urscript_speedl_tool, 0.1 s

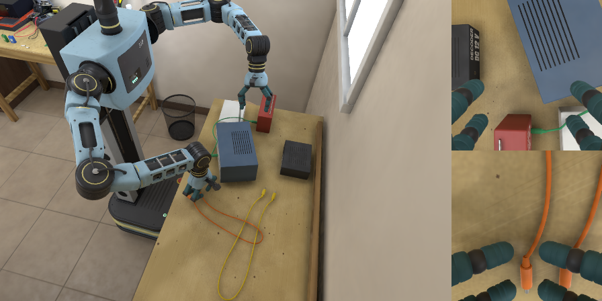R -74 932 575, 0 100 0, -62 0 -78, 18, tips 19 -17 109, 19 17 109, -19 17 109, -19 -17 109. L 127 738 844, 2 94 -35, -96 12 25, 77, tips 18 47 131, 19 -46 132, -19 -46 132, -19 47 131. Base. Camera 946, 2 77 64, 100 -2 0

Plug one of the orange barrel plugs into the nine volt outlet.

speedl(in_tool([-0.003, 0.007, 0.043, 0.00, -0.01, 0.34]), a=5) # right
rq_move(215) # right
set_thumb([0.000, 0.000, 0.000]) # right
set_index([0.000, 0.000, 0.000]) # right
set_middle([0.000, 0.000, 0.000]) # right
set_ring([0.000, 0.000, 0.000]) # right
speedl(in_tool([0.000, 0.000, 0.000, 0.00, 0.00, 0.00]), a=5) # left
rq_move(80) # left
set_thumb([0.000, 0.000, 0.000]) # left
set_index([0.000, 0.000, 0.000]) # left
set_middle([0.000, 0.000, 0.000]) # left
set_ring([0.000, 0.000, 0.000]) # left
set_base([0.000, 0.000, 0.00])
